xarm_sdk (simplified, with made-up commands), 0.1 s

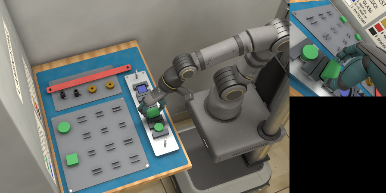R 366 25 869, 0 0 -100, 100 0 0, 40, tips 13 13 104, 20 65 105, 6 65 105. Base. Camera 614 655 1980, -18 -52 -83, -94 33 0
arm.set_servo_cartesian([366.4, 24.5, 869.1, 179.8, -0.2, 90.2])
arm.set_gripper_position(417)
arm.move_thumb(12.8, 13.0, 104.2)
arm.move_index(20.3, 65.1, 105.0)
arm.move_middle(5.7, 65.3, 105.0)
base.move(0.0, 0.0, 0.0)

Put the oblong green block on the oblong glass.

arm.set_servo_cartesian([365.6, 25.1, 866.4, 179.8, -0.2, 90.2])
arm.set_gripper_position(259)
arm.move_thumb(13.5, 23.9, 102.6)
arm.move_index(19.7, 58.8, 104.2)
arm.move_middle(5.5, 60.8, 103.8)
base.move(0.1, -0.1, 0.0)
